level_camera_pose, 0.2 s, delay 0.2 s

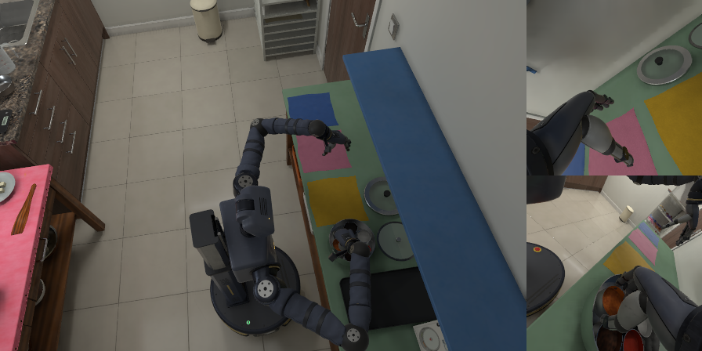R 242 1513 523, 0 100 0, -30 0 95, 37, tips 15 11 124, 15 81 125, 6 45 63, -10 43 56, -22 42 51. L 264 1425 954, 0 100 0, -97 0 -23, 96, tips 15 12 123, 21 -106 124, 4 -106 125, -13 -107 122, -28 -104 102. Base. Camera 2378, -5 86 50, 100 6 0
R560878381500600500470500595037t500500500i500500500m500500500r500500500l500500500 L566856489500600500403500477096t500500500i500500500m500500500r500500500l500500500 B500500500

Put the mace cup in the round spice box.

R560881381500600500470500595022t501514499i501487499l501500500
